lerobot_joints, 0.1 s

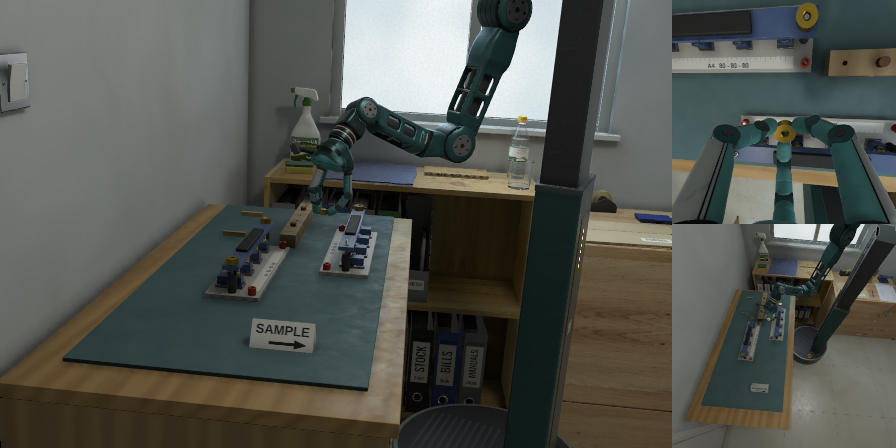R joints -48 13 101 22 -68 148, 364 376 985, 12 16 -98, -18 -97 -18, 22, tips 0 -18 153, 17 10 152, -17 10 152. Torso joints 813. Base. Camera -368 1832 1409, 41 -87 -27, -90 -44 5
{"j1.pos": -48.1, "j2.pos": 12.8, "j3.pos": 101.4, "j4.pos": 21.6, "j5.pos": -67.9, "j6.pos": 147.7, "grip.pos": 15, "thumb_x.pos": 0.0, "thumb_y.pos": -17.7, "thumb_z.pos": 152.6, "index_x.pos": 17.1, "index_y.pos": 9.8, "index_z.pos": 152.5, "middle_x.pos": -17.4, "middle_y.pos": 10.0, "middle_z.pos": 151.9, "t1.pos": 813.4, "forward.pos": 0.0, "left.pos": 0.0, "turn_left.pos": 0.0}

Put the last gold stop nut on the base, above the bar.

{"j1.pos": -48.1, "j2.pos": 13.3, "j3.pos": 102.8, "j4.pos": 22.1, "j5.pos": -70.2, "j6.pos": 146.9, "grip.pos": 5, "thumb_x.pos": 0.0, "thumb_y.pos": -14.4, "thumb_z.pos": 151.1, "index_x.pos": 12.2, "index_y.pos": 6.0, "index_z.pos": 149.8, "middle_x.pos": -13.8, "middle_y.pos": 8.3, "middle_z.pos": 151.1, "t1.pos": 813.5, "forward.pos": 0.0, "left.pos": 0.0, "turn_left.pos": 0.0}
